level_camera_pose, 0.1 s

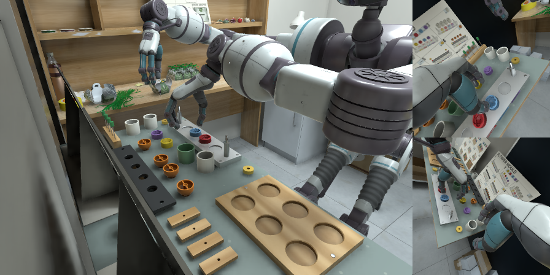R -204 232 984, 0 100 0, -21 0 -98, 55, tips 22 20 153, 34 96 155, 9 96 155. L -67 338 791, -1 100 3, 99 0 13, 56, tips 21 -20 153, 34 -96 154, 9 -96 154. Camera 408, -1 45 89, 100 2 0
R449558496500600500479500402055t500500500i500500500m500500500 L483585448499600503599500513056t500500500i500500500m500500500

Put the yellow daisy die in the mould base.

L478584445499600503600501496055
